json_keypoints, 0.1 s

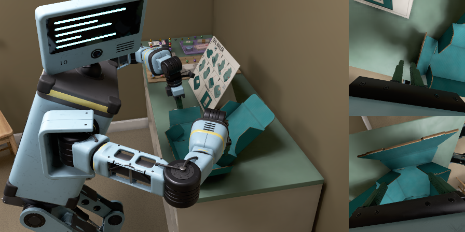R 504 -114 97, 3 31 -95, -100 -4 -4, 109. L 456 240 110, 14 1 -99, 7 -100 0, 18. Base. Camera 233 -1115 918, 12 84 -53, 98 -17 -5
{"right": {"points": [500.8, -151.0, 211.1, 568.4, -111.4, 99.6, 439.2, -116.9, 94.4]}, "left": {"points": [439.0, 238.3, 229.0, 456.8, 220.5, 110.1, 454.3, 258.8, 110.2]}, "base": [0.0, 0.0, 0.000]}

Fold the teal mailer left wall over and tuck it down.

{"right": {"points": [501.6, -150.1, 206.7, 567.4, -110.6, 93.9, 438.1, -116.6, 90.8]}, "left": {"points": [441.2, 216.5, 237.0, 459.6, 185.5, 118.1, 456.0, 249.7, 118.2]}}
